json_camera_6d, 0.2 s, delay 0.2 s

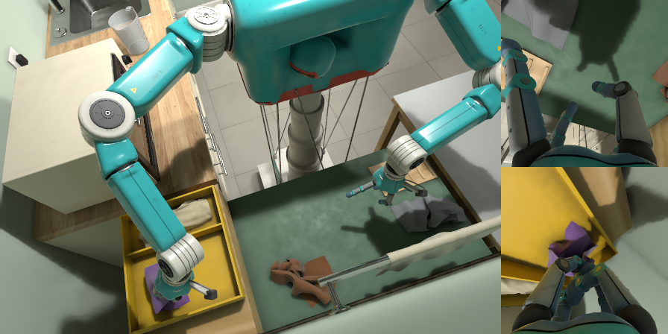R -191 303 729, -27 62 73, -88 14 -45, 0, tips 0 -1 118, -17 0 78, 0 10 123, 11 0 101. L 395 83 923, 4 55 84, 9 83 -55, 34, tips 0 24 123, 96 0 109, 0 -24 123, -96 0 109. Base. Camera 1773, -14 -46 -88
{"right": {"position": [-0.191, 0.303, 0.729], "rotation": [0.384, 0.770, -0.510, -0.883, 0.144, -0.447], "gripper": 0.000, "thumb": [0.000, -0.001, 0.118], "index": [-0.017, 0.000, 0.078], "middle": [0.000, 0.010, 0.123], "ring": [0.011, 0.000, 0.101]}, "left": {"position": [0.395, 0.083, 0.923], "rotation": [0.996, -0.093, 0.018, 0.087, 0.831, -0.550], "gripper": 0.034, "thumb": [0.000, 0.024, 0.123], "index": [0.096, 0.000, 0.109], "middle": [0.000, -0.024, 0.123], "ring": [-0.096, 0.000, 0.109]}, "base": [0.000, 0.000, 0.000]}

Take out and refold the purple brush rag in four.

{"right": {"position": [-0.176, 0.251, 0.695], "rotation": [0.549, 0.639, -0.539, -0.824, 0.307, -0.476], "gripper": 0.000, "thumb": [0.000, 0.004, 0.114], "index": [-0.017, 0.000, 0.079], "middle": [0.000, -0.001, 0.117], "ring": [0.014, 0.000, 0.098]}, "left": {"position": [0.395, 0.063, 0.922], "rotation": [0.971, -0.097, 0.216, 0.210, 0.774, -0.597], "gripper": 0.034, "thumb": [0.000, 0.025, 0.123], "index": [0.097, 0.000, 0.108], "middle": [0.000, -0.024, 0.123], "ring": [-0.097, 0.000, 0.109]}, "base": [0.000, 0.000, 0.000]}
